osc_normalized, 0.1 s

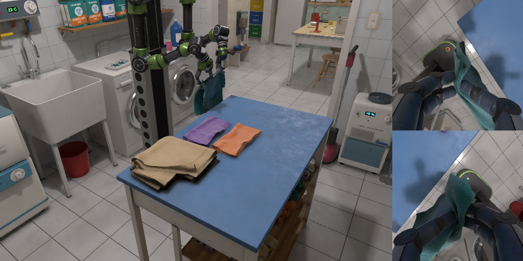R 376 -77 1028, -15 -1 -99, -68 -73 11, 3, tips 0 -10 142, 12 11 144, -12 10 145. L 377 112 1048, -14 0 -99, 74 -67 -10, 3, tips 0 11 142, 12 -11 145, -12 -8 144. Base. Camera 1265 -1389 1638, -51 70 -51, 82 57 -3

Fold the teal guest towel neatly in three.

[0.068, 0.000, -0.039, -0.007, -0.019, -0.028, 1.00, 0.000, 0.000, 0.000, 0.000, 0.000, 0.000, 0.000, 0.000, 0.000, 0.067, 0.002, -0.044, -0.001, -0.018, 0.021, 1.00, 0.000, 0.000, 0.000, 0.000, 0.000, 0.000, 0.000, 0.000, 0.000, 0.000, 0.000, 0.000]
